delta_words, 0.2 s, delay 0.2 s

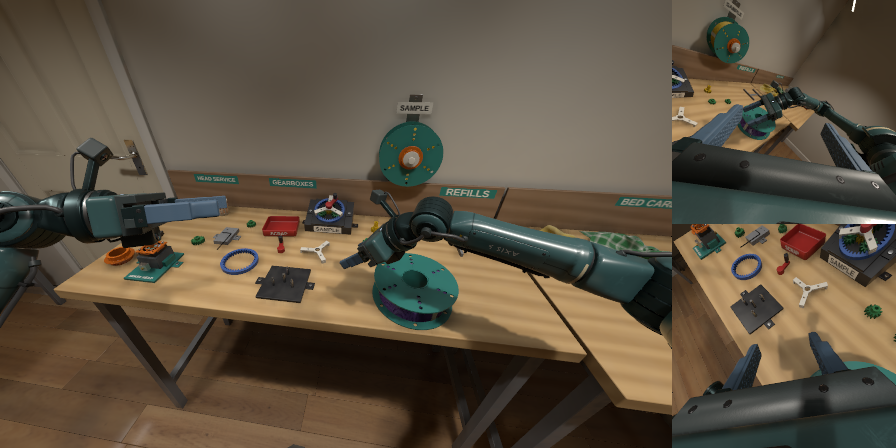R 45 364 442, -57 71 41, 59 0 81, 67. L -179 169 317, 94 7 33, 34 -37 -87, 110. Base. Camera 1320, 0 54 84, 100 0 0

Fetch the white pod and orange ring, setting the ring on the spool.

R right 0 L right 0 B535559503
